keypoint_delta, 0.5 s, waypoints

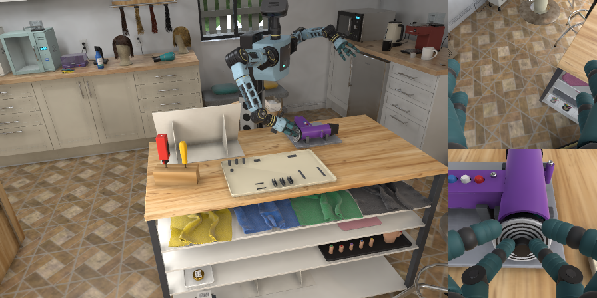R 325 713 1540, 86 48 17, 19 -1 -98, 30, tips 18 -23 109, 19 23 109, -19 14 135, -19 -16 136. L 788 477 2131, 55 61 -58, -72 0 -69, 112, tips 19 66 131, 19 -66 131, -19 -66 131, -19 66 131. Base. Camera 793, -3 46 89, 100 6 0

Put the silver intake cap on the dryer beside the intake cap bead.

R508501501500500504501500495t500500500i500500500m501491498r501510497 L500500499500500501499500501t500500500r500500500 B500500500
